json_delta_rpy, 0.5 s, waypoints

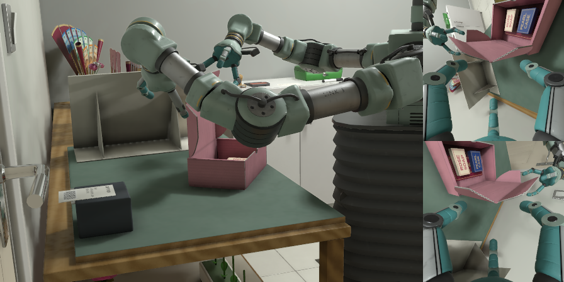R 590 -96 261, 10 81 -58, 57 42 70, 104, tips 0 -60 146, 52 30 147, -52 30 147. L 592 223 261, 9 -81 -57, -56 43 -70, 104, tips 0 60 146, 52 -30 147, -52 -30 146. Base. Camera 90 1405 439, 32 -92 -23, -95 -32 -4

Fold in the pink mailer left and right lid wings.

{"right": {"position": {"x": 10.2, "y": 11.6, "z": -11.1}, "rotation": {"roll": 1.1, "pitch": 3.7, "yaw": -1.0}, "thumb": {"thumb_x": 0.0, "thumb_y": -0.1, "thumb_z": 0.0}, "index": {"index_x": 0.3, "index_y": 0.0, "index_z": -0.1}, "middle": {"middle_x": -1.0, "middle_y": 0.4, "middle_z": -0.3}}, "left": {"position": {"x": 11.1, "y": -10.6, "z": -11.2}, "rotation": {"roll": -0.6, "pitch": 4.1, "yaw": 1.5}, "thumb": {"thumb_x": 0.0, "thumb_y": 0.7, "thumb_z": -0.1}, "index": {"index_x": 0.4, "index_y": -0.1, "index_z": 0.0}, "middle": {"middle_x": 0.0, "middle_y": 0.1, "middle_z": 0.1}}, "base": {"forward": 0.0, "left": -0.1, "turn_left": 0.0}}
